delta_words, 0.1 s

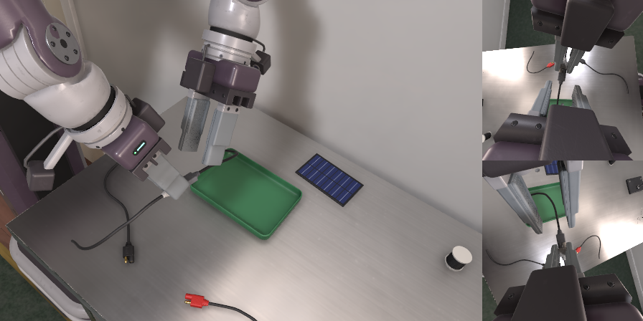R -61 417 317, 49 87 6, 65 -31 -70, 16. L -25 401 363, -22 81 -54, -66 29 69, 42. Camera 1427, 6 76 65, 100 -7 0

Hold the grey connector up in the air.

R right 0 tipaway 0 close 16 L left 2 down 4 near 2 tipnear 1 cw 1
